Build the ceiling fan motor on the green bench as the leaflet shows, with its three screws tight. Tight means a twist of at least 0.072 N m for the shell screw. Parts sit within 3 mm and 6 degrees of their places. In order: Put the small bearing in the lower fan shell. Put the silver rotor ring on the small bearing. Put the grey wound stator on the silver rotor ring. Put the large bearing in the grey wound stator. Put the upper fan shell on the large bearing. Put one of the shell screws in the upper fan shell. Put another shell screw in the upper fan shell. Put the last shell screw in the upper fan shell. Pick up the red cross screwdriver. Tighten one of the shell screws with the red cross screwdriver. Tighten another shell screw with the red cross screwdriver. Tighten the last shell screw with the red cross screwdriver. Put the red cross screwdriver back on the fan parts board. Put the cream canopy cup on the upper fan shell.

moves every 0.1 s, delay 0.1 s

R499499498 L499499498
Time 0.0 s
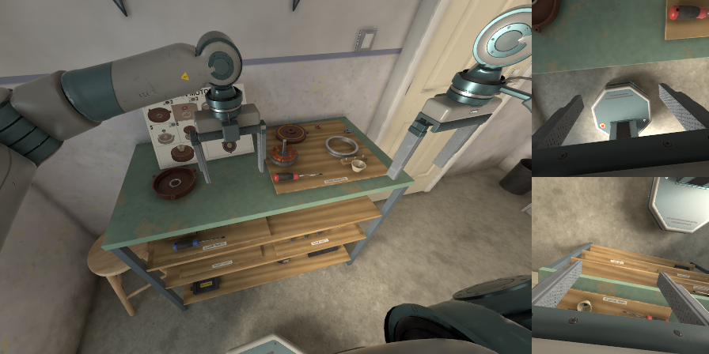C545 R588586338500600500404500471128e643503275 L478595344500600500596500529128e400543315

L493498493e495493497
L484497485e482484490
L471495474e468483483
L460493463
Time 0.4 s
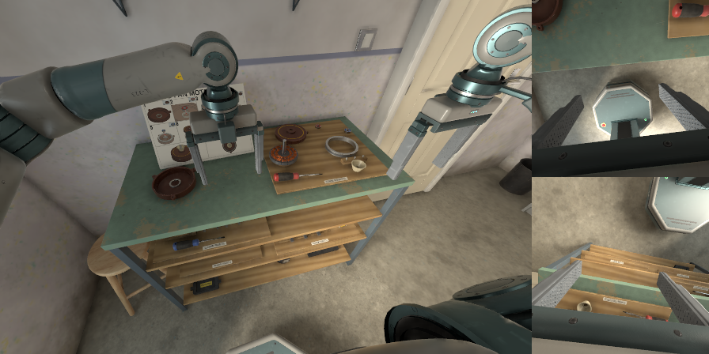C545 R588586338500600500404499471128e643503275 L475594342500600500596500529128e398541314

L451492455
L447491451
R500499499 L445491449
L445491448
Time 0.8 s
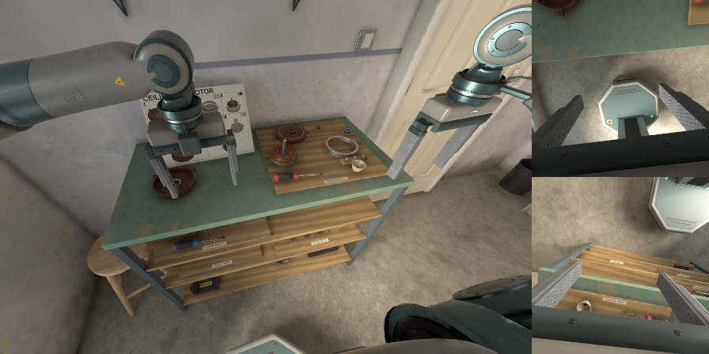C545 R588586338500600500404500471128e643503275 L460592329500600501596500529128e382538305

L445492448e447498455
L444492448
L444491449
L444491448
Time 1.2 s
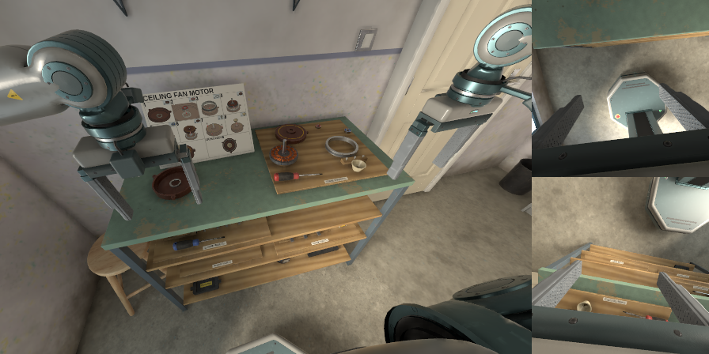C545 R588586338500600500404499471128e643503275 L442589312500600501596499529128e364538291

L444491448e453501437
L444491448
L445491450
L447492451
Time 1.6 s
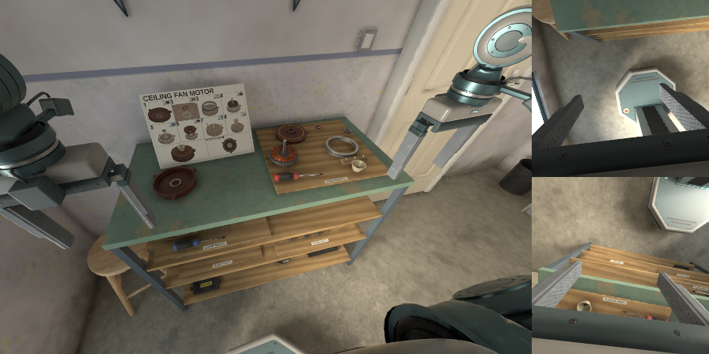C545 R589586339500600500404499471128e643503275 L424587296500600501596499529128e348538271

L454493457
L463494465
L476496477
L487498487
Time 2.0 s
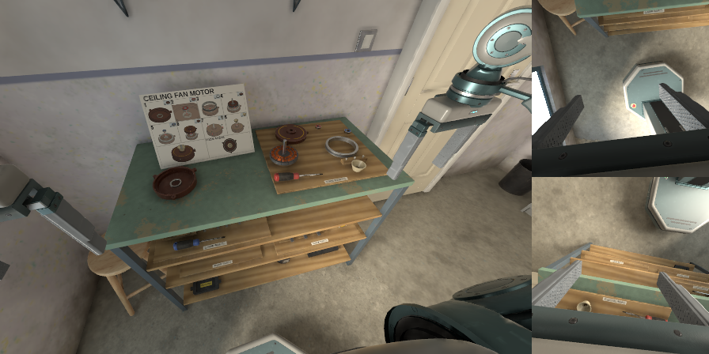C545 R589586339500600500404500471128e644503276 L410585283500600501596499529128e338541249

hold
hold
R500499499
hold
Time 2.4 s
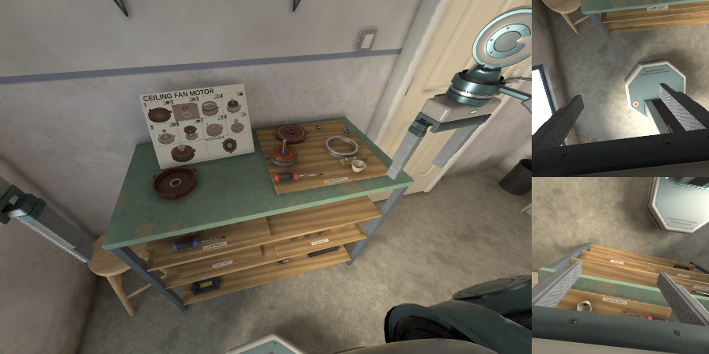C545 R588586339500600500404500471128e643503275 L408585281500600500596500529128e336542244

hold
L500499499
L500499498
L500498498
Le499497497
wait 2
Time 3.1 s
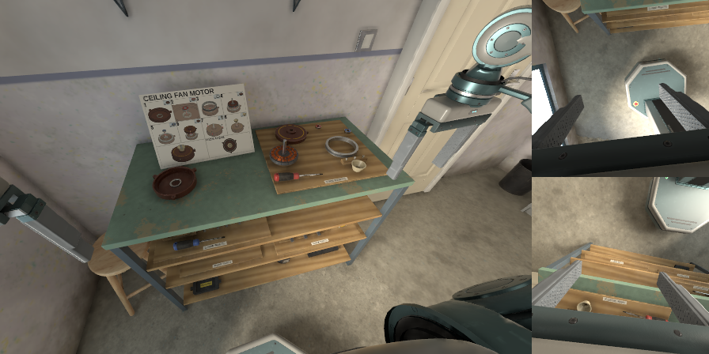C545 R588586339500600500404500471128e643503275 L408584281500600500596500529128e336541244

hold
hold
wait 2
R501499498
R502500497500501500500
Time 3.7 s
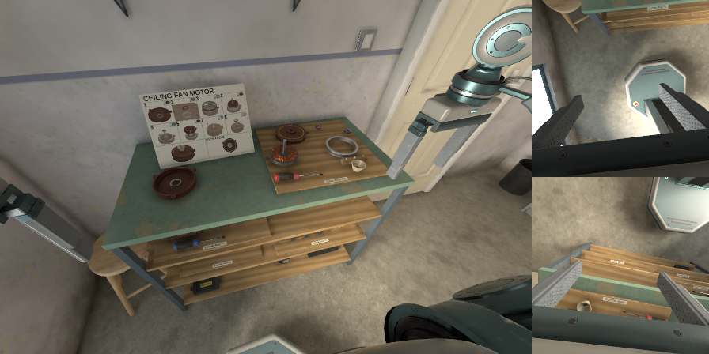C545 R588586339500600500404500471128e643503275 L408584281500600500596500529128e336541243

R504500496
R505501495500502501500
R506501495500503501500
R507502494500503502500e508511493
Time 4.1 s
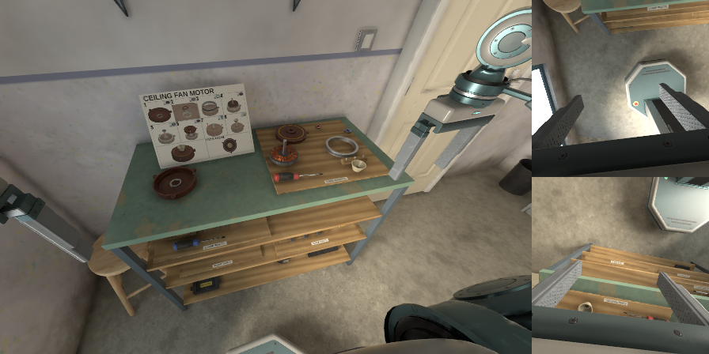C545 R590586338499600500404499473128e644504274 L408584281500600500596500529128e336541243

R508502493500503501500e509513493
R508503492500504502500e511516491
R508504492500504502500e510516491
R508505492500504502500e510517491
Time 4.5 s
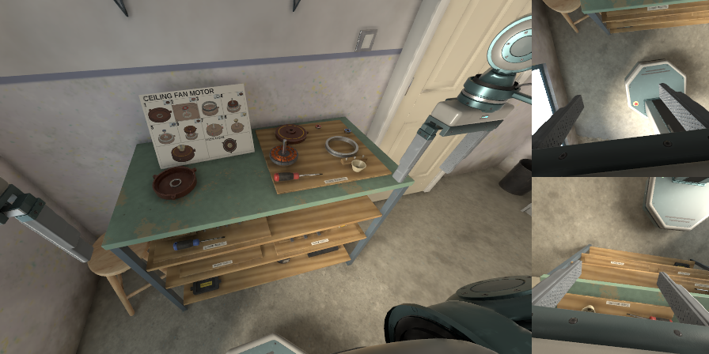C545 R592587336497600500403497477128e647508271 L408584281500600500596500529128e336541243

R508506491500504502500e510519492
R507507491499504502500e512521492
R506508490499504503500e511522492
R505509490499504503500e511526494
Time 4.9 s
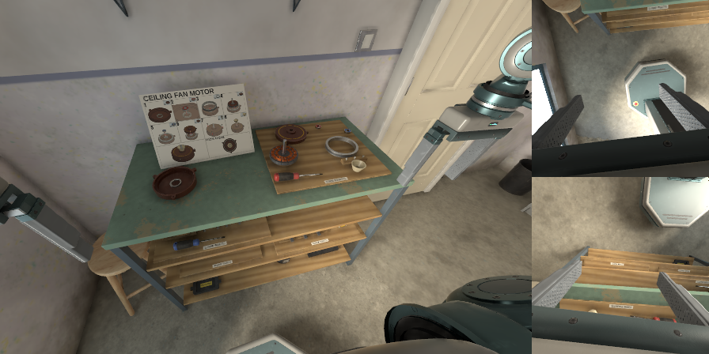C545 R595590334494600500402494481128e651514268 L408584281500600500596500529128e336541243

R504510490499503503500e511527494
R502510491499503503500e511529496
R501511492499502503500e510530498
R499511492499502503500e509532500
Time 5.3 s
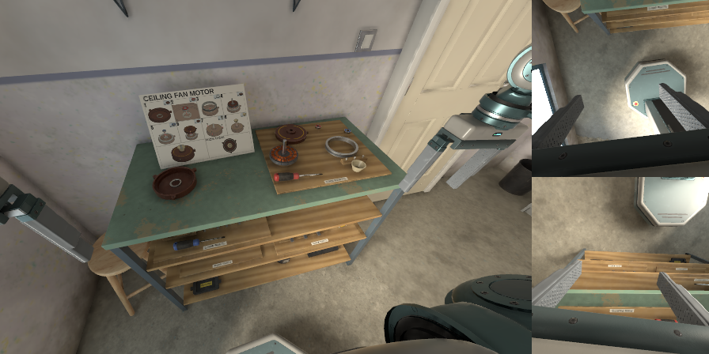C545 R596593331490600499402490485128e654522265 L408584281500600500596500529128e336541243

R497511493498501503500e508531503
R495511494498501503500e507531505
R493511495e506531508
R492511496499500502500e505532509
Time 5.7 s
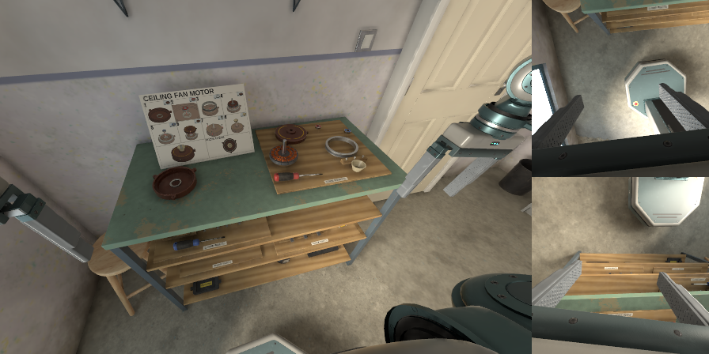C545 R595597329486599497402486487128e657532264 L408584281500600500596500529128e336541243

R491510496499499502500e503530511
R489509498e501528515
R489508499499498501500e501525515
R488507500499497500500e500524518
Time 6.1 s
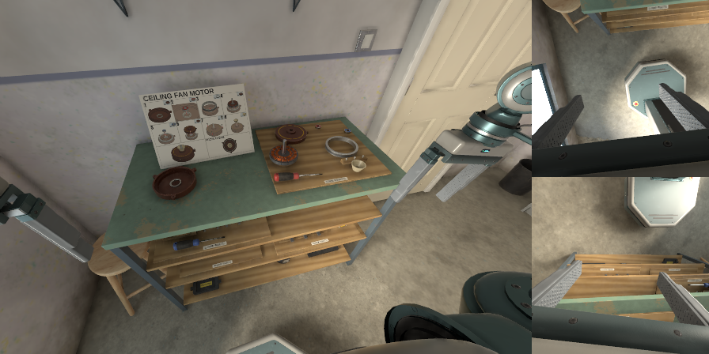C545 R592601328484599496402484487128e658541267 L408584281500600500596500529128e336541244

R488506500499497500500e498523520
R487505501500497499500e498520520
R487504502500497499500e497517521
R488502502501496498500e496514521
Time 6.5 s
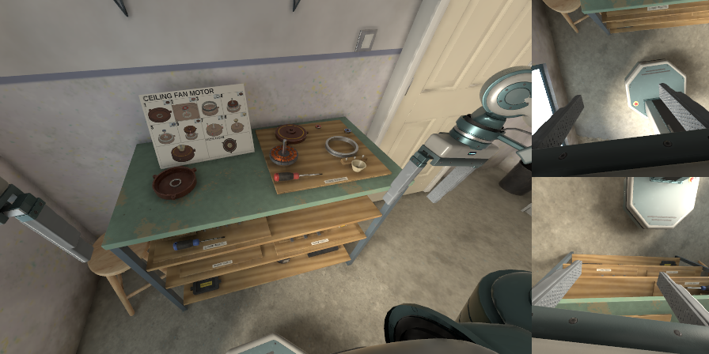C545 R588603329484599495403484484128e658549272 L408584281500600500596500529128e336541243

R489501503500496498500e496511521
R490499503501497498500e495508521
R490498504501497497500e495506521
R491498503501497497500e495504520
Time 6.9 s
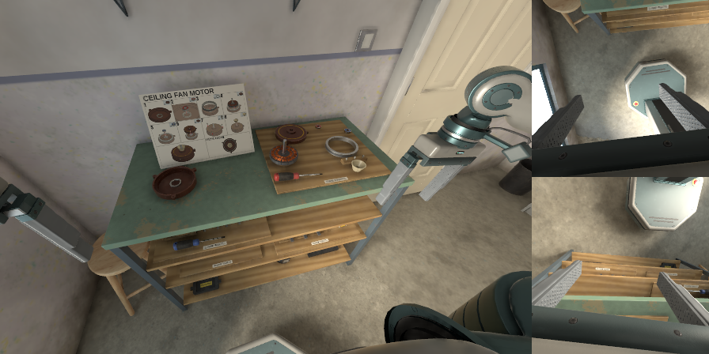C545 R585603330487599495403486480128e657553279 L408584281500600500596500529128e336541243

R492497504501497496500e494503520
R493497503502497496500
R494496503502497496500
R495495503502497496500
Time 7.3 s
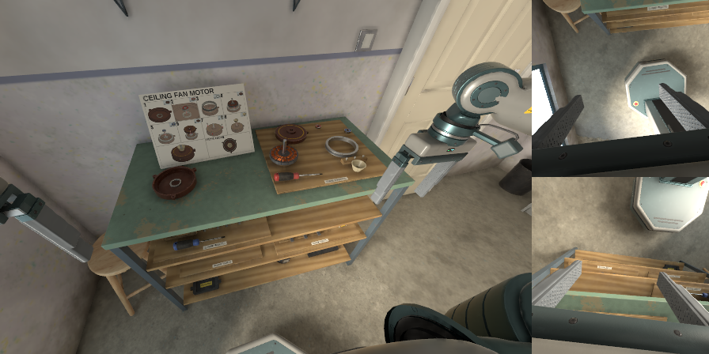C545 R582603332491600496403491476128e655554285 L408584281500600500596500529128e336541243

R496495503502497496500
R497495503
R497495503502498497500e495497512
R498495503501499497500e495497511
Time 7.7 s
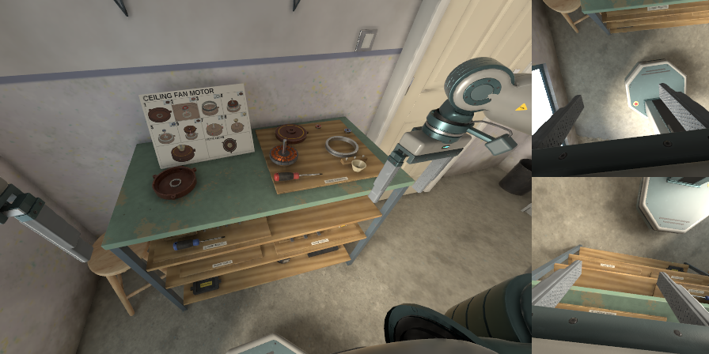C545 R581601333495600498404495473128e653554289 L408584281500600500596500529128e336541243

R498495502501499497500e495497509
R499496501501499498500e497495507 Le501500500
R499497501501499498500e497495506 Le501500500
R499497500
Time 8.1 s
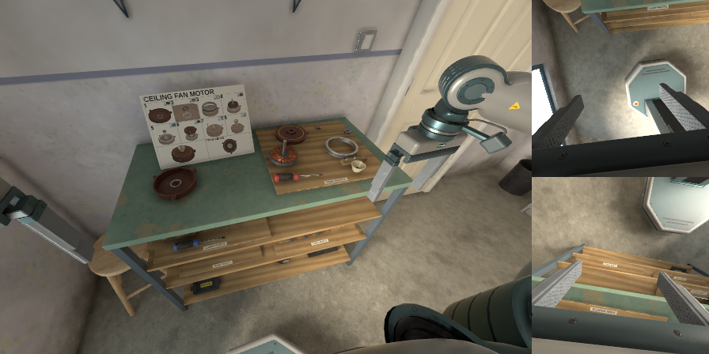C545 R580601334498600499404498472128e652554292 L408585281500600500596500529128e336541243

R499498500501500499500
R500498499
hold
hold
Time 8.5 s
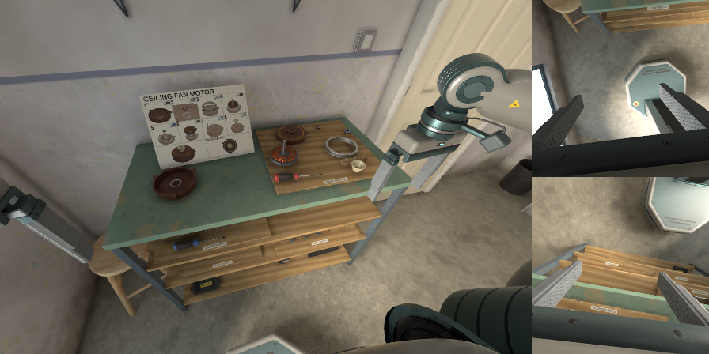C545 R580600335500600500404499472128e652552293 L408585281500600500596500529128e336541243

hold
hold
hold
R500498498
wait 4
R499497498 L500497499
R499491498e499491502 L500491499e500495501
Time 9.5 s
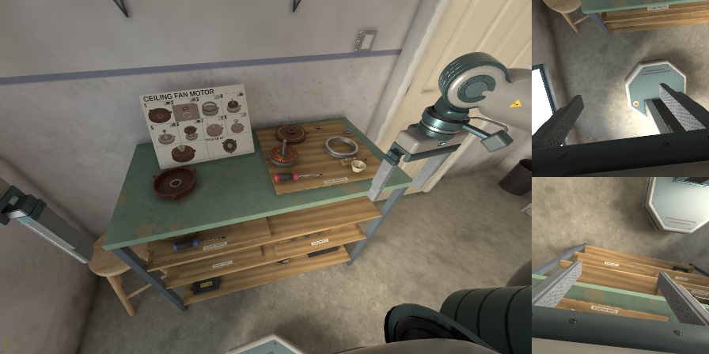C545 R580600334500600500404499472128e652552293 L408585281500600500596500529128e336541243

R499483499e499483502 L500483499e500486501
R500475499e499476502 L499475498e500478501
R500468499e499471502 L499469498e500472501
R500465498e499469503 L500466498e500470501
